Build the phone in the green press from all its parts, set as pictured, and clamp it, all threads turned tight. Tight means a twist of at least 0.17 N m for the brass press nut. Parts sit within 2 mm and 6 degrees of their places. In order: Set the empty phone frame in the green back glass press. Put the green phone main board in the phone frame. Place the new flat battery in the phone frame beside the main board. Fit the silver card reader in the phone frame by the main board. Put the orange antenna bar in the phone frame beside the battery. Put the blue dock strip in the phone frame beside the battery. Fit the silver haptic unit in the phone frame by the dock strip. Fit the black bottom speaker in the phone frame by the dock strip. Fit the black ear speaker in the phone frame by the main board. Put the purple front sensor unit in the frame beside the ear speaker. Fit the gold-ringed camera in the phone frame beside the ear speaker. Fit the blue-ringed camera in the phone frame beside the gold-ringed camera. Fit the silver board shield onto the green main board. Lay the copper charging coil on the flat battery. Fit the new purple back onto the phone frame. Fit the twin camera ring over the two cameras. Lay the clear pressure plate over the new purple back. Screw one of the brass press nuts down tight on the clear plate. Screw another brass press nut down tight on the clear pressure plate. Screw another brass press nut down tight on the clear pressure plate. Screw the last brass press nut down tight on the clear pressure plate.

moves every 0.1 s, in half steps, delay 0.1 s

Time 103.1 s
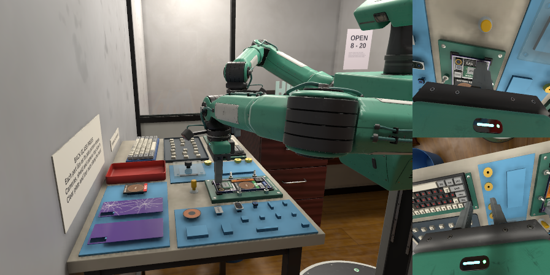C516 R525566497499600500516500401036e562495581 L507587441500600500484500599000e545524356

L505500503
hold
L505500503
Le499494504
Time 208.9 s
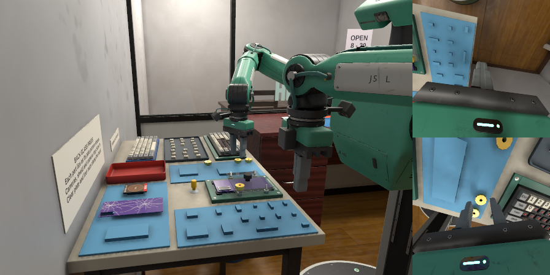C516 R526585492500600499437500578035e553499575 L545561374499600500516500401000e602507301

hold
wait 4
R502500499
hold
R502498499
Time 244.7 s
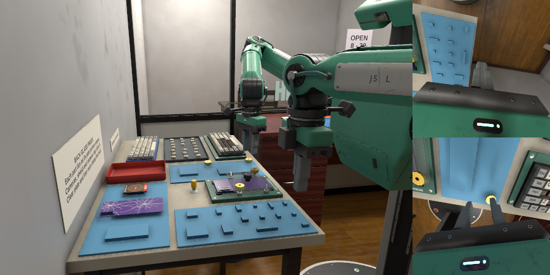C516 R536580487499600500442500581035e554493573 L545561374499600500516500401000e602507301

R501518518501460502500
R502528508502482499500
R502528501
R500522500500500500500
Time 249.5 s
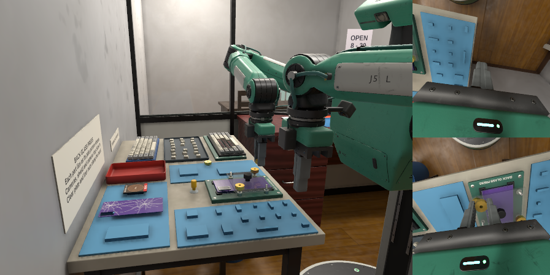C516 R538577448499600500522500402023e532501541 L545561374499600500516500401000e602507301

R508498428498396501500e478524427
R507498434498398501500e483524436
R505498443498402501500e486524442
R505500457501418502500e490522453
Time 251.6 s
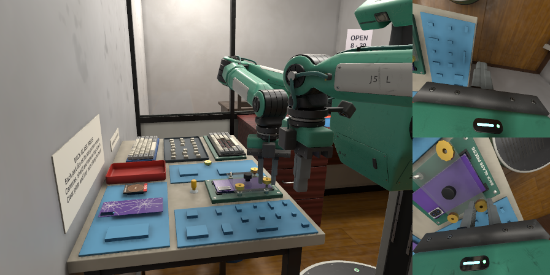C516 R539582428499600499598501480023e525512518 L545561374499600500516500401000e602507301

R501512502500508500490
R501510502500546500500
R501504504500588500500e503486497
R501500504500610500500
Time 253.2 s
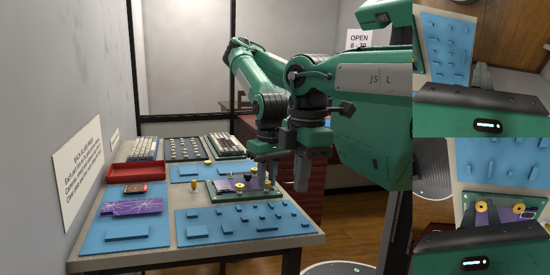C516 R539584427499600500405499469022e531496514 L545561374499600500516500401000e602507301

R499500504500616500500
R500500506500616500500e521464484
R500500506500614500500
R500500506500614500500
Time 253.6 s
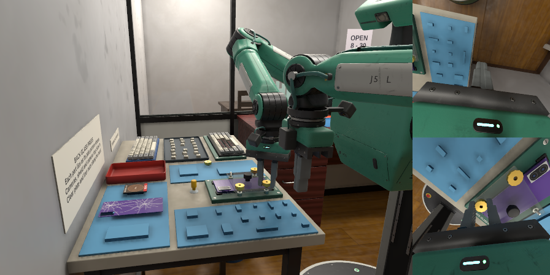C516 R539584427499600500413499549022e534488511 L545561374499600500516500401000e602507301

R500500506500616500500e528458474
R500500506500616500500
R500500506502616501500
R500500506502616501500
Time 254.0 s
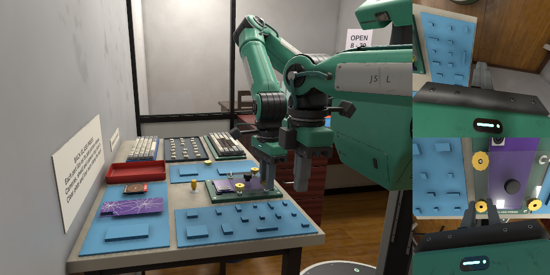C516 R539584427499600499478501598022e540479506 L545561374499600500516500401000e601507301

R500500506502616499500
R500500506502610499500
R498500507502598501500
R498500507502562501500
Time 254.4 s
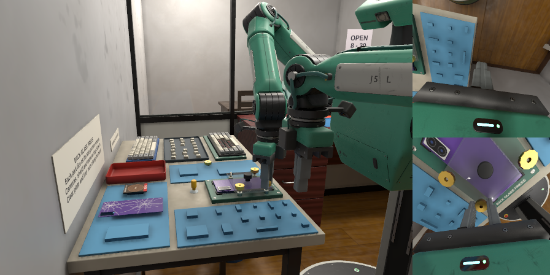C516 R539584427500600499556501583022e548471500 L545561374499600500516500401000e601507301

R498500507502516501510
R500500506501458502508
R501500504500412500500
R502500501500388500500
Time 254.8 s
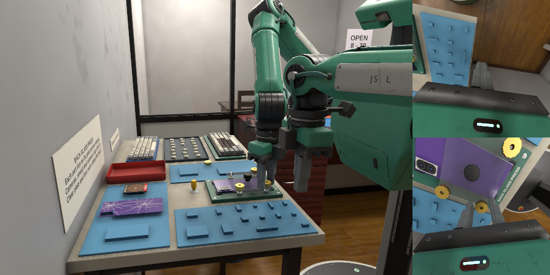C516 R539584428499600499568501573030e550469498 L545561374499600500516500401000e601507301

R502500501500384500500
R502498501500384500500
R502498501500384500500e467544523
R502498501500386500500
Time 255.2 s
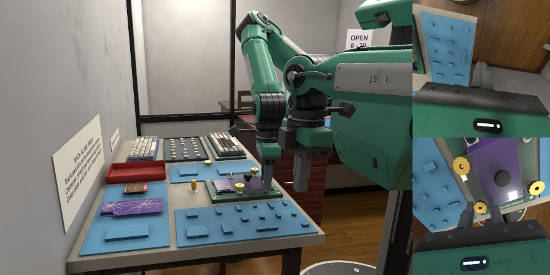C516 R539584428499600500492500600030e541479506 L545561374499600500516500401000e602507301

R502498501500386500500
R501498502500384500500
R501500502498386501500e477540516
R502498501498386501500
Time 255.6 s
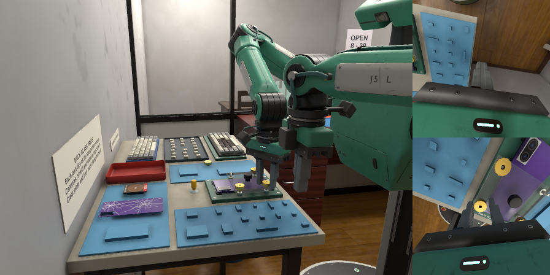C516 R539584428499600500421499561030e535488510 L545561374499600500516500401000e602507301

R502498501500384500500
R502498501500384500500e480538511
R502498501500386500500
R502498501500386500500
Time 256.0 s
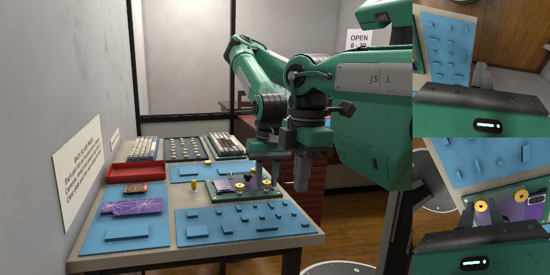C516 R539584428499600500402499482030e531495513 L545561374499600500516500401000e602507301

R502500501500384500500e486534508
R501500502500386500500
R502498501500386500500
R502498501500384500500e491528505
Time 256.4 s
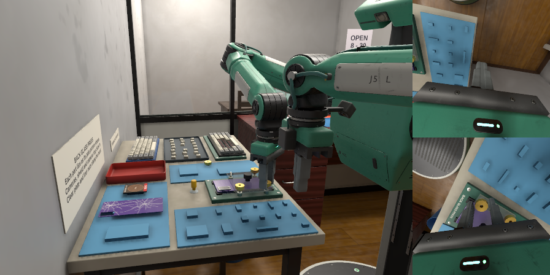C516 R539584428499600500447499415030e528502515 L545561374499600500516500401000e602507301

R500498500500384500500
R501498502500386500500
R502498501500390500500e492524502
R503500503500418500500
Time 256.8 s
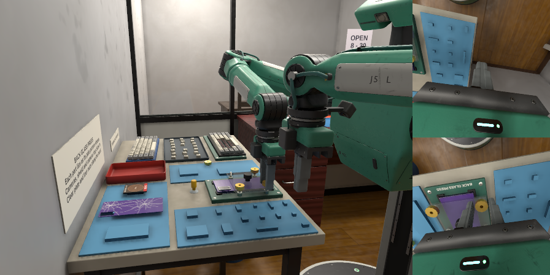C516 R539584427499600500527500404030e526508517 L545561374499600500516500401000e602507301

R502498501500460500483
R501498502500524500500
R501498502500582500500
R501498504500610500500e507476496
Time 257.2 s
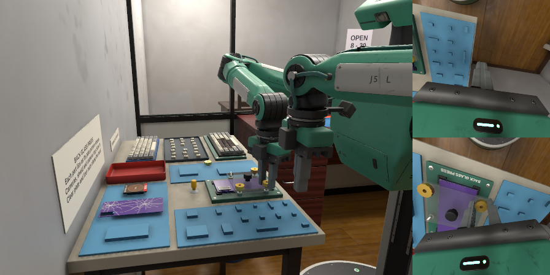C516 R539584427499600500554500416022e526509517 L545561374499600500516500401000e602507301

R501500504500618500500
R501500504500618500500
R501500504500618500500e511472493
R499500504500618500500
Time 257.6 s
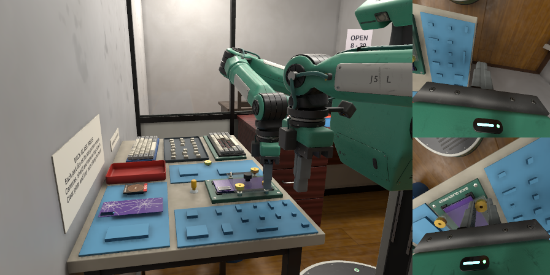C516 R539584427499600499477499403022e527505516 L545561374499600500516500401000e602507301

R499500504500618500500
R499500504500618500500e513468488
R499500504500620500500
R500500506502618499500
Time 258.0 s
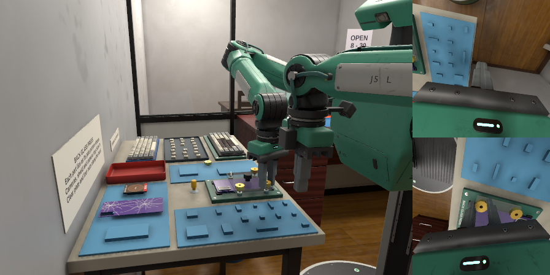C516 R539584427499600499412499452022e530498514 L545561374499600500516500401000e602507301

R500500506502618499500
R500500506502618499500e519462485
R500500506500618500500
R500500506502618501500
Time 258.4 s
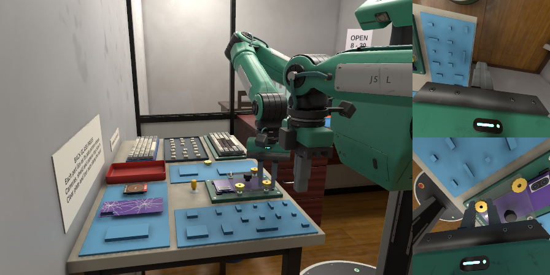C516 R539584427499600499405500533022e533491512 L545561374499600500516500401000e602507301

R500500506502620499500
R500500506500620500500
R500500506502618501500e532454471
R500500506502618501500
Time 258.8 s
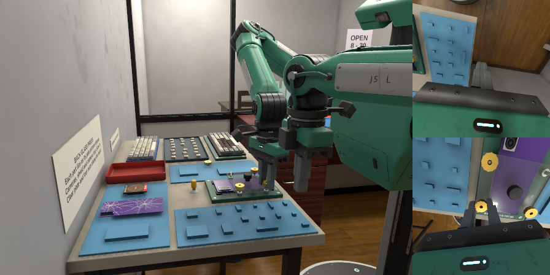C516 R539584427499600499461501592022e538483508 L545561374499600500516500401000e601507301

R500500506502618501500
R500500506500618500500
R500500506500616500500
R500500506502606501500
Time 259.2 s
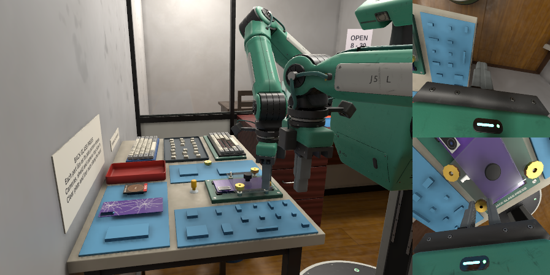C516 R539584427499600499542501591022e545474502 L545561374499600500516500401000e601507301

R498500507502586501500
R498500507502552499500
hold
hold
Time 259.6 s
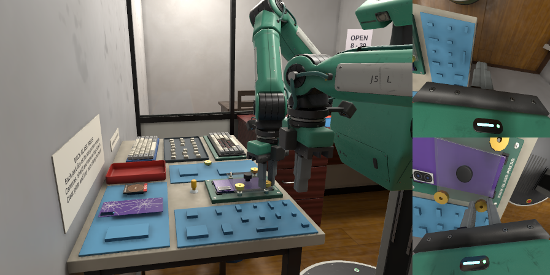C516 R539584427499600499585501552022e552467496 L545561374499600500516501401000e601507301

R500500506501456502510
R500500506501410502508
R501498504502388499500
R501498502502384499500
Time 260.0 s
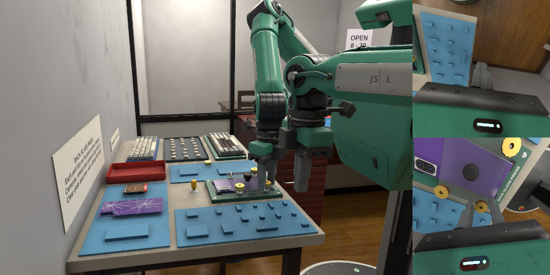C516 R539585428499600499566501575030e548470499 L545561374499600500516500401000e601507301

R502498499500384500500e462546529
R502498499500384500500
R502498501500386500500
R502498501500386500500
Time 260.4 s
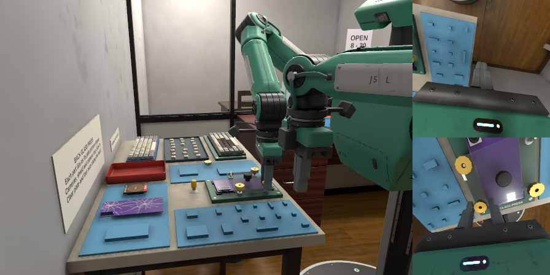C516 R539584428499600500488500599030e540480506 L545561374499600500516500401000e602507301

R502498501500386500500e472542520
R502498501500384500500
R502500501499384498500e476540517
R502500501499386498500
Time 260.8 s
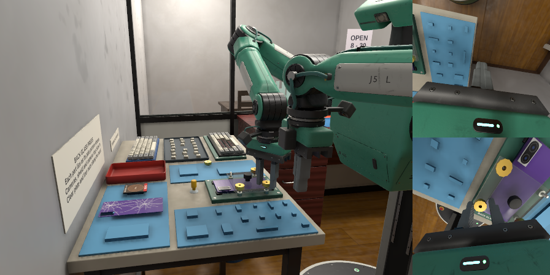C516 R539584427499600500419499558030e534488511 L545561374499600500516500401000e602507301

R501498502500386500500
R502498501500386500500e482536511
R502498501500386500500
R502498501500384500500e486532510
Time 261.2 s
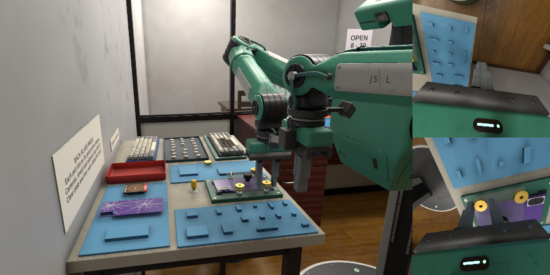C516 R539584428499600500402499479030e530496513 L545561374499600500516500401000e602507301

R501500502500384500500
R501500502500384500500e488530509
R502498501500386500500
R502498501500386500500
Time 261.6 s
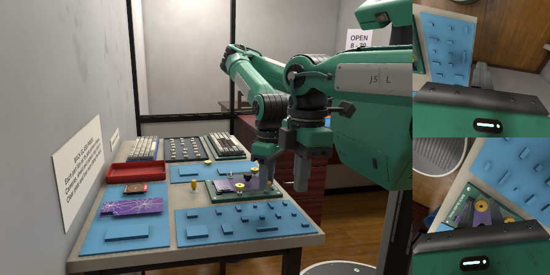C516 R539585428499600500451499413030e528503515 L545561374499600500516500401000e602507301

R502498501500386500500e491528506
R501498502500386500500
R501498502500384500500e493524504
R502500501500384500500
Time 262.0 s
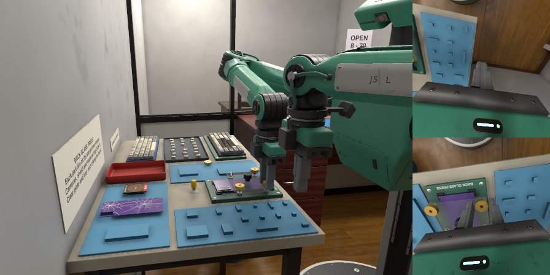C516 R539584428499600500531500405030e526508517 L545561374499600500516500401000e602507301

R502498501500384500500
R502500501500394500500e495520503
R501498502500432500500
R501498504500482500483
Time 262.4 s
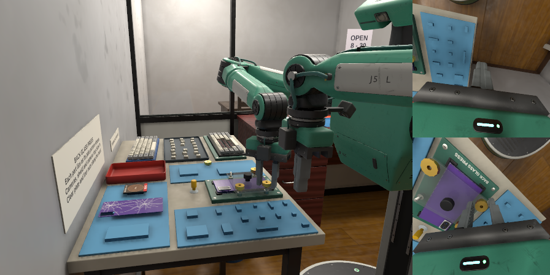C516 R539584427499600499590501457030e525513518 L545561374499600500516500401000e602507301

R502498501500542500500
R501498502500588500500
R501498502500610500500e505478497
R501498502500616500500
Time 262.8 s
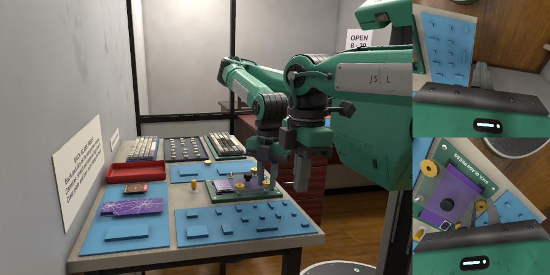C516 R539584427499600500580500440022e525512517 L545561374499600500516500401000e602507301

R501498502500618500500
R501498504500616500500e507476496
R501498504500616500500
R501498504500616500500
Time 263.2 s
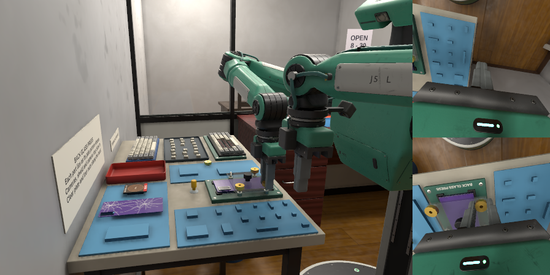C516 R539584427499600500509500400022e526507516 L545561374499600500516500401000e602507301

R499498504500616500500e511472493
R499498504500616500500
R499498504500616500500
R499498504500616500500
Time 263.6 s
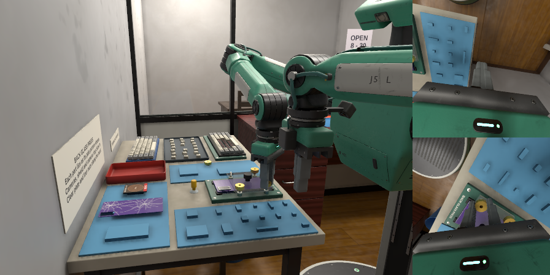C516 R539584427499600499433499426022e528501515 L545561374499600500516500401000e602507301

R499498504500614500500e515466488
R500500506502616499500
R500500506502616501500
R500500506502616501500
